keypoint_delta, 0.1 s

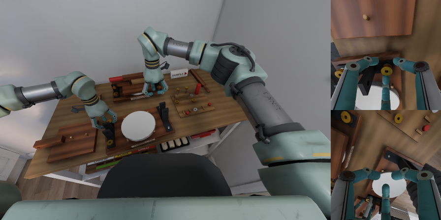R -54 386 437, -1 100 -1, 29 -1 -96, 28, tips 0 -22 132, 19 11 132, -19 11 132. L -312 492 324, 2 100 -5, -67 5 74, 43, tips 0 28 146, 24 -14 146, -29 -17 147. Base. Camera 548, 0 77 64, 100 0 0

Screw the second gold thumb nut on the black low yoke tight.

R500500500499501505502501496i500500500m500500500 L513499498504498504487504515t500495498i493504497m510506497 B500500500
